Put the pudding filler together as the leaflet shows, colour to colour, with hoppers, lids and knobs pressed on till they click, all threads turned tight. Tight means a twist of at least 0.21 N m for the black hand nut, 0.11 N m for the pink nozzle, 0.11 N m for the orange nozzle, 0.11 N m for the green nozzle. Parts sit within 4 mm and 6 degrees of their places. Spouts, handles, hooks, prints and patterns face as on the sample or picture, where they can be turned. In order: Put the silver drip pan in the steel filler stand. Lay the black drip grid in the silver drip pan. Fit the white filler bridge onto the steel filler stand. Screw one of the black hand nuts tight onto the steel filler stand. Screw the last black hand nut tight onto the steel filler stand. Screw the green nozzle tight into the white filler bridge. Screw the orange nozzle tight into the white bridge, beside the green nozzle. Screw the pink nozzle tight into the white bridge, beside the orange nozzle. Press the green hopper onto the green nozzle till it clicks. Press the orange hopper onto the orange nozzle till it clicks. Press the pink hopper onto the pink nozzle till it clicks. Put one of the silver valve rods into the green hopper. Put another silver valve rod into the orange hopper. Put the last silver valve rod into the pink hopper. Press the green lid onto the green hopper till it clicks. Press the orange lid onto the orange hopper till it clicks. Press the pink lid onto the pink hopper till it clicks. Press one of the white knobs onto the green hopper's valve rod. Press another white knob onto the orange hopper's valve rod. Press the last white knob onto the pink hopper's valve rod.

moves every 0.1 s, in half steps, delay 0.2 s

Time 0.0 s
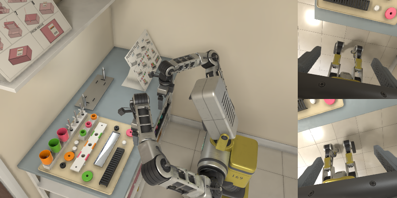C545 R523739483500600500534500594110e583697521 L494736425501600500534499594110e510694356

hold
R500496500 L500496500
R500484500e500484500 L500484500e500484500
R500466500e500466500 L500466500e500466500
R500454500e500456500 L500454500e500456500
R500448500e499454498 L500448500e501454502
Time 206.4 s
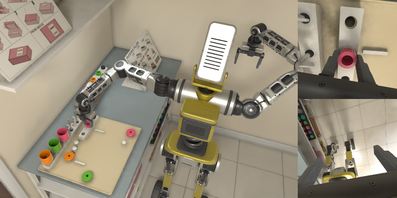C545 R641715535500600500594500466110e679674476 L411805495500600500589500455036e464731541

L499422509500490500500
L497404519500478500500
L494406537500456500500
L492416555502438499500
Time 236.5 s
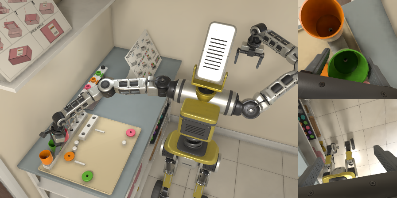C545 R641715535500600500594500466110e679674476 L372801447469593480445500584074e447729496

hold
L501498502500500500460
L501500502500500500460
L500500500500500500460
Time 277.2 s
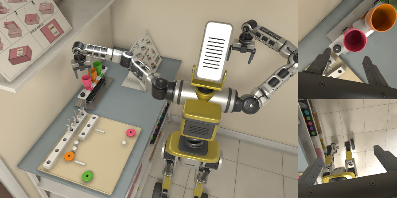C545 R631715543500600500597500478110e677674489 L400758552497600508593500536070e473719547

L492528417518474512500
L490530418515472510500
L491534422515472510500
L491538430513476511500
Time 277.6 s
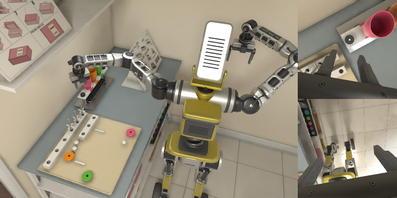C545 R631715543500600500597500478110e677674489 L398764532485596522583500556030e472721547

L494540454508484508500
L499536480
L501522496
L499508498
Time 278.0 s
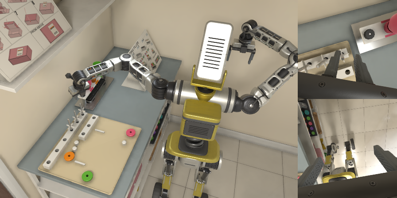C545 R631715543500600500597500478110e677674489 L397772520475593528573500568030e470722546

hold
hold
L498516501
L496536499
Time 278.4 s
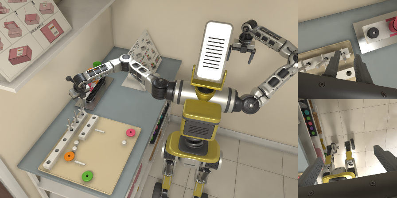C545 R631715543500600500597500478110e677674489 L397774519475593527573500568030e470723545

L496548499
L498550501
L500540500
L500526500
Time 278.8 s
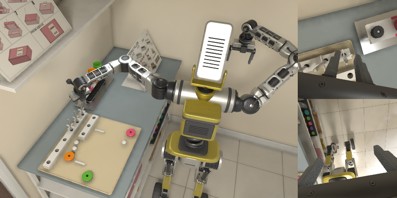C545 R631715543500600500597500478110e677674489 L396781519475593527573500568030e469724545

L500514500
hold
hold
hold
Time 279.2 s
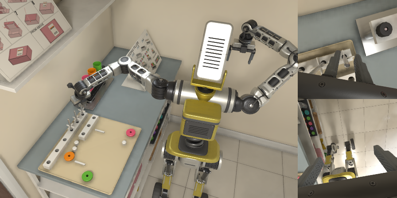C545 R631715543500600500597500478110e677674489 L396787519475593527573500568030e469726544

L500500500500500500470
hold
hold
hold
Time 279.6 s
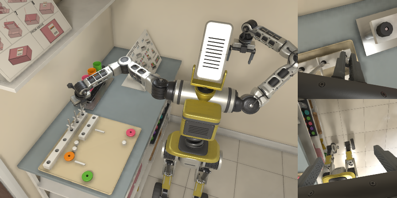C545 R631715543500600500597500478110e677674489 L396787519475593527573500568008e469726544

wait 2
L500488500
L500466500
L502440499
L502416499
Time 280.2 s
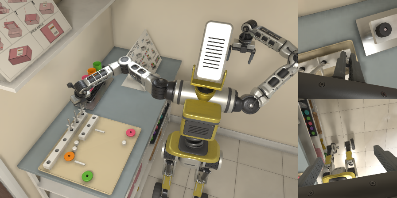C545 R631715543500600500597500478110e677674489 L396785519475593527573500568008e469726544

L500404506500498500500
Re500502500 L503402518e506468507
L506408536
L509418556
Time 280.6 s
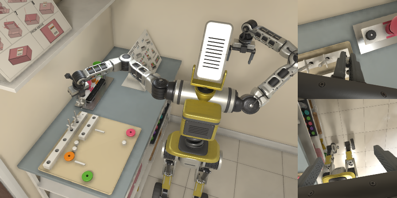C545 R631715543500600500597500478110e677674489 L396767520474593527572500569008e470722545

L513428569
L514432575
L513434577
L514440581502498501500
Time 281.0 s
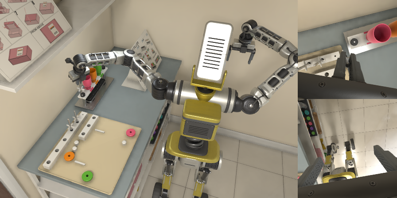C545 R631715543500600500597500478110e677674489 L399747535475593527572500569008e476715550

L515450587
L515462593
L516476597500500500500
L517488599
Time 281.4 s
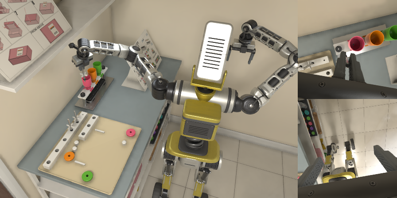C545 R631715543500600500597500478110e677674489 L402737551474593527572500570008e481712552

L517494601
L517496601
L519498601
L517498601
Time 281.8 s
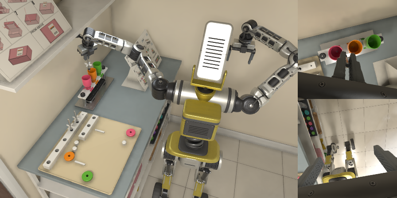C545 R631715543500600500597500478110e677674489 L405734573474593527572500570008e486711555

L517500599
L516504595502498499500
L512512575
L505526540
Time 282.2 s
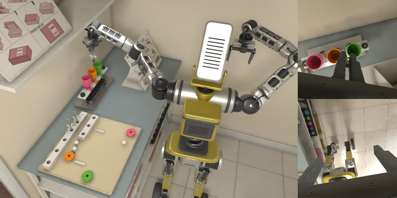C545 R631715543500600500597500478110e677674489 L409734595474593526572500570008e486710555

L502526514
L501514502
L500504500
hold
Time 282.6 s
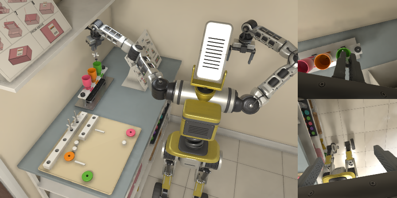C545 R631715543500600500597500478110e677674489 L411739603474593527571499570008e484711554

hold
hold
L501522498e512508507
L503544497
L502548499
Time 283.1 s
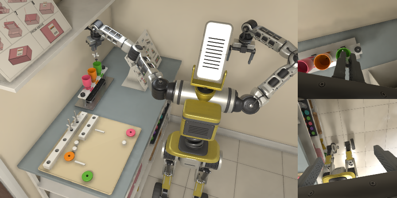C545 R631715543500600500597500478110e677674489 L411740603474593527571499570008e484711554

L500544500498500501500
L500548500
L500552500
L500556500
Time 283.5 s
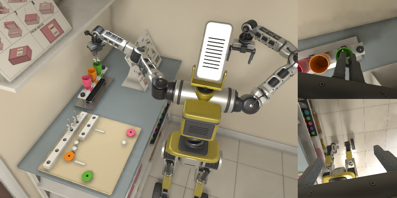C545 R631715543500600500597500478110e677674489 L411750603474593527571500570008e487717556

L502554499
L502544499
L500528500
L500514500
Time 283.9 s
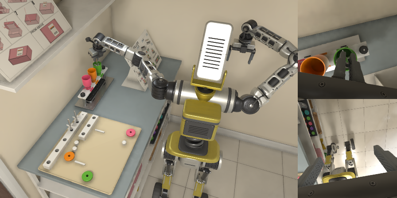C545 R631715543500600500597500478110e677674489 L411763603474593527571500570008e489725557

hold
hold
L500502500500500500517
hold
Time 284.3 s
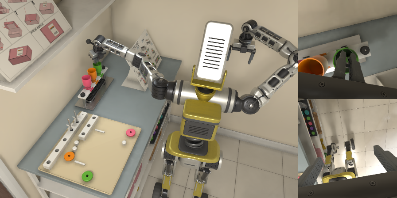C545 R631715543500600500597500478110e677674489 L411764603473593527571500570008e489726557

hold
hold
L500496500
L500478500
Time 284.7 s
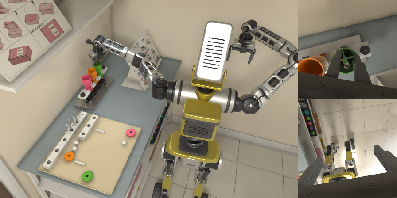C545 R631715543500600500597500478110e677674489 L411765603473593527571500570025e490727557

L499454498
L499430490
L496422476500498500504e496452499
L489450445500496500500
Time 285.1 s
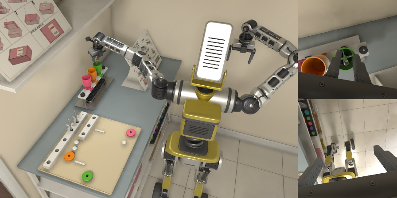C545 R631715543500600500597500478110e677674489 L411758603473593527571500570025e489724557

L484488417499496498500
L480512404499496498500
L479520400500496500500
L481522399500496500500
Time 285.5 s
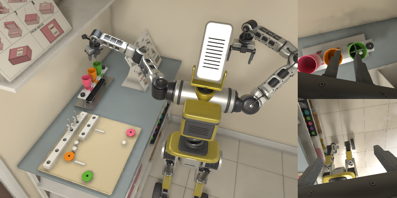C545 R631715543500600500597500478110e677674489 L408749589473593526569500572029e490719557

L479522402500496500500e488512495
L479522402498496501500e481506493
L479522400498494501500
L481522401
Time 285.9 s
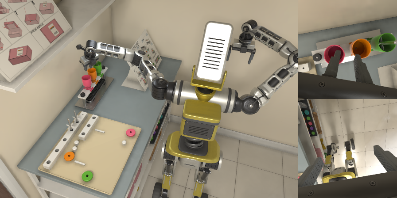C545 R631715543500600500597500478110e677674489 L404754567472593526567499574029e489723557

L479522402499496498500
L479522402499496498500
L479522402500496500500
L479522402500496500500
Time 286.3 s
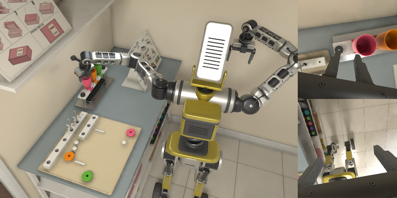C545 R631715543500600500597500478110e677674489 L399759545472593525565499576029e483725554

L481524401498496501500
L481524401498496501500
L479524402500494500500
L481528406
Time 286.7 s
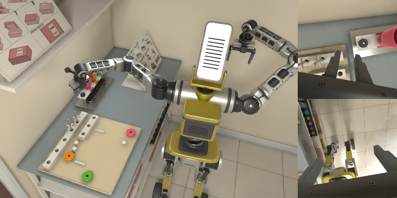C545 R631715543500600500597500478110e677674489 L395764524471593524563500578029e473726548

L484532417500496500500
L490536447
L496534476
L498522494
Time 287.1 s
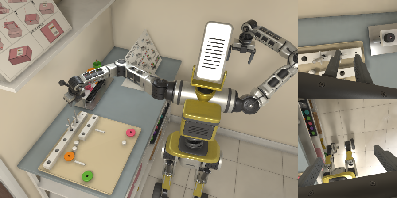C545 R631715543500600500597500478110e677674489 L391770504470593523560499580029e463727539

hold
hold
hold
L498516501
L496536499
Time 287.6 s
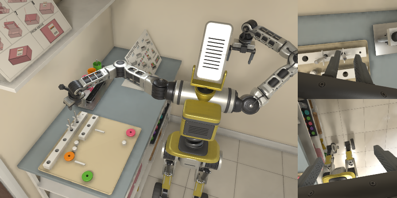C545 R631715543500600500597500478110e677674489 L391774503470593523560500580029e462728537

L496548499
L498550501
L501540502
L500526500
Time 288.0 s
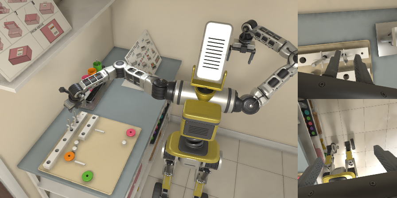C545 R631715543500600500597500478110e677674489 L390782503470593523560500580029e462729537

L500512500
L500504500
hold
hold
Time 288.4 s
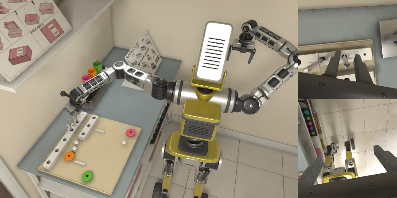C545 R631715543500600500597500478110e677674489 L390787503470593523560500580029e462729537

L500500500500500500470
hold
hold
hold
hold
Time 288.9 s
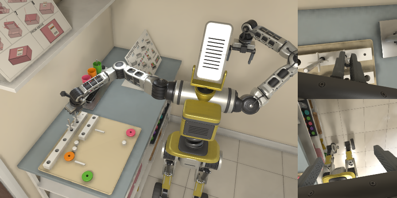C545 R631715543500600500597500478110e677674489 L390787503470593523560500580009e462730537

hold
L500486500
L500464500
L500438500
L500414500
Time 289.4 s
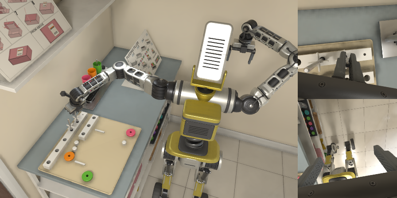C545 R631715543500600500597500478110e677674489 L390785503470593523560500580008e462729537

L503402510500498500500
L505402526
L510414551
L512432573
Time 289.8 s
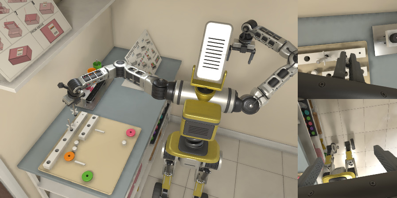C545 R631715543500600500597500478110e677674489 L390769504470593522559500581008e462727537

L514444589
L517448593e540470539
L517448593e545458535
L516446591500498500500e541468530
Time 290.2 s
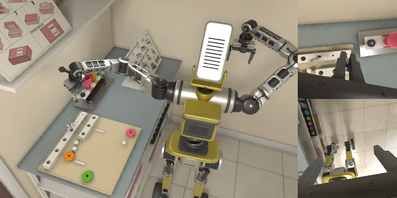C545 R631715543500600500597500478110e677674489 L393753518470593522559500581008e467725543

L516450591
L516456595
L516462597
L517472599
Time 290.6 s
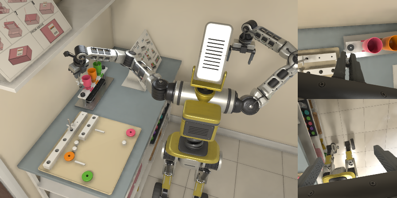C545 R631716543500600500597500478110e677675489 L397741539470593521558500581008e476718550

L518480603
L518488605
L520496602502498499500
L519502601
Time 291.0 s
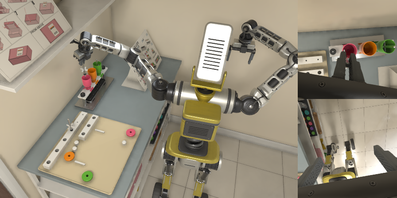C545 R631715543500600500597500478110e677675489 L401734564470593521558500581008e483715554

L513512579
L508526545501500502500e515508508
L503528518
L501516504
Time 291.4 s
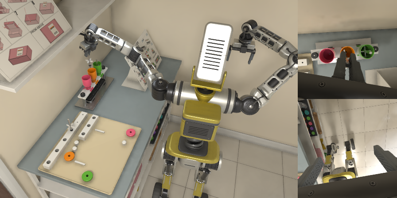C545 R631715543500600500597500478110e677674489 L404736582470593521557500582008e485715555

hold
hold
hold
hold
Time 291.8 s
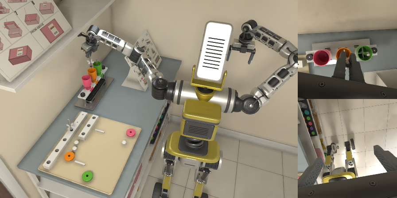C545 R631715543500600500597500478110e677674489 L405739584469593522557500582008e486716556

L499522498
L501544498
L502548499
L502544499
L501548498
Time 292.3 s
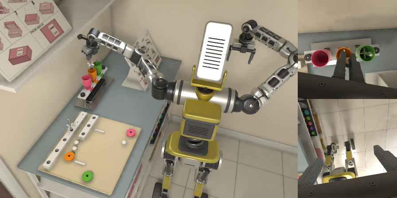C545 R631715543500600500597500478110e677674489 L405746583469593522558500582008e488721557

L500554500
L500556500
L500552500
L502542499
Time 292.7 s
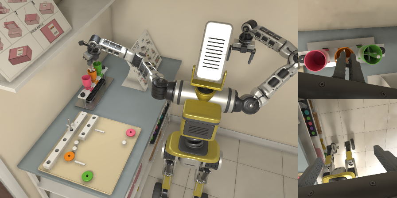C545 R631715543500600500597500478110e677674489 L405756583469593522557500582008e489726557

L502530499
L502516499
hold
L502502499
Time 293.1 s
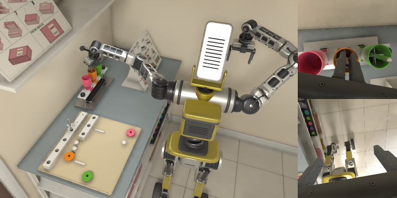C545 R631715543500600500597500478110e677674489 L405764583468592522557500582008e491732557

hold
L500500500500500500500
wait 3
L500500500500500500517
hold
hold
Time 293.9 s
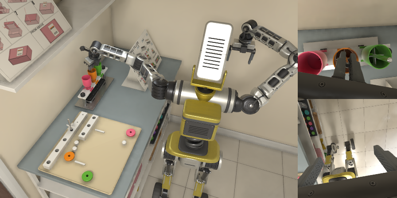C545 R631715543500600500597500478110e677674489 L405764583468592522557500582008e491732557

hold
L500498500
L500480500499500498500
L501458498499500496500
L498434486499496498500
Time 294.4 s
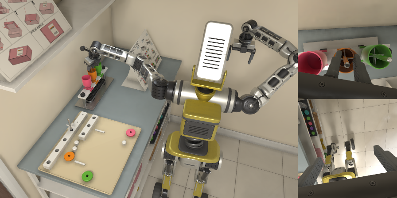C545 R631715543500600500597500478110e677674489 L405763583469592522557500582025e490731557

L494420471500492500504
L488446439500488500500
L482490410500482500500
L476518397500480500500
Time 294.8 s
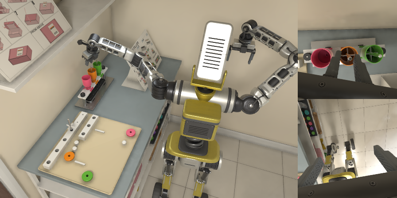C545 R631715543500600500597500478110e677674489 L404749579468593521554500584029e488725557

L475526395500480500500e485516492
L479526392500480500500
L479524392500478500500
L477524394498478499500
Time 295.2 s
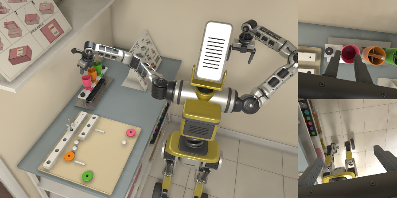C545 R631715543500600500597500478110e677674489 L399753553465592516539499592029e485728555

L477524394498480499500
L479524394500480500500
L479524394500480500500
L477524394498480501500
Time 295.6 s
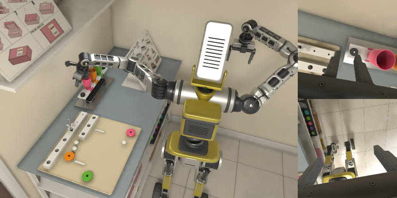C545 R631715543500600500597500478110e677674489 L394758532464593510526500596029e479730551

L477524394498478501500
L479524394500478500500
L479524394500480500500
L480526398500480500500
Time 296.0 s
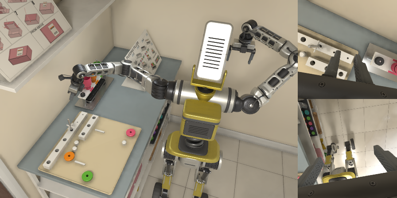C545 R631715543500600500597500478110e677674489 L390763509463593504511500599029e470732545

L479530402500480500500
L485536431500486500500
L493538467498494501500
L500526492
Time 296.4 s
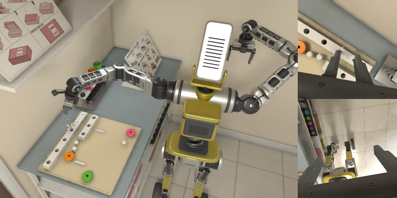C545 R631715543500600500597500478110e677674489 L385771486462593499495499600029e459731534

L502510499
L500502500
hold
hold
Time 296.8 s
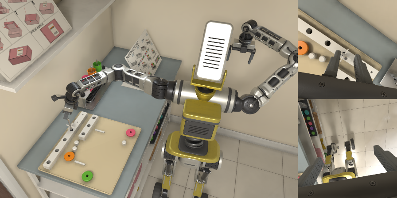C545 R631715543500600500597500478110e677674489 L385774485462593498495500600029e460731534

L498514501
L496530499
L496544499
L498550501
L500544500
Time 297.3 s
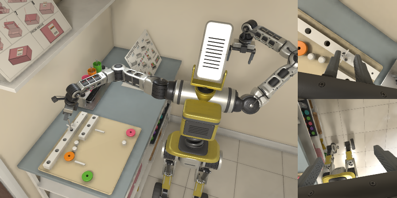C545 R631715543500600500597500478110e677674489 L384777485462593498495500600029e459731533

L500530500
L500516500
hold
hold
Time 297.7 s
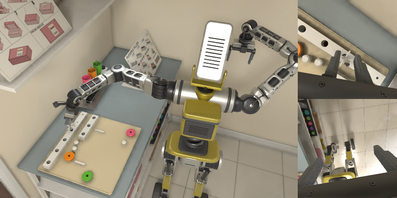C545 R631715543500600500597500478110e677674489 L384787485462593498495500600029e459732533

hold
L500500500500500500470
hold
hold
hold
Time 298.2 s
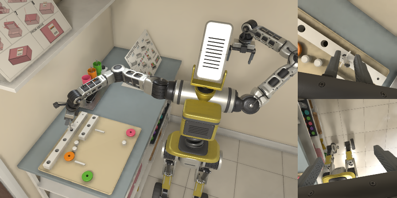C545 R631715543500600500597500478110e677674489 L384787485462593498495500600021e459733533

hold
hold
L500490500
L500468500
